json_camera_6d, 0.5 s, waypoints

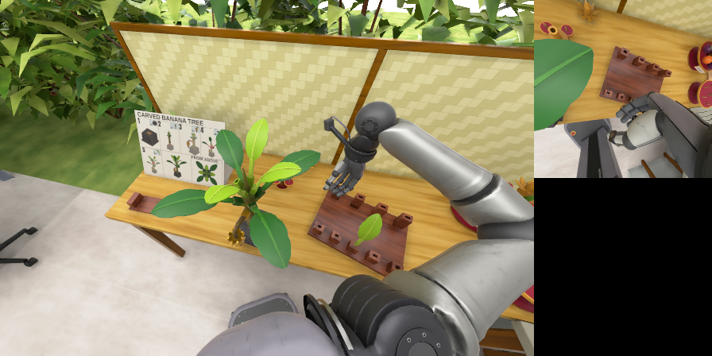R 175 26 491, -56 74 38, 70 18 69, 25, tips 13 20 105, 17 58 106, 4 58 105, -11 58 102. Base. Camera 745, 0 -62 -79
{"arm": {"position": [0.175, 0.026, 0.491], "rotation": [-0.436, -0.651, 0.622, 0.703, 0.184, 0.687], "gripper": 0.025, "thumb": [0.013, 0.020, 0.105], "index": [0.017, 0.058, 0.106], "middle": [0.004, 0.058, 0.105], "ring": [-0.011, 0.058, 0.102]}, "base": [0.000, 0.000, 0.000]}

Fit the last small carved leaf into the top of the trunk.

{"arm": {"position": [0.251, 0.106, 0.565], "rotation": [-0.817, -0.208, 0.538, 0.576, -0.249, 0.779], "gripper": 0.025, "thumb": [0.012, 0.021, 0.105], "index": [0.018, 0.058, 0.106], "middle": [0.004, 0.058, 0.105], "ring": [-0.011, 0.058, 0.102]}, "base": [0.000, 0.000, 0.000]}
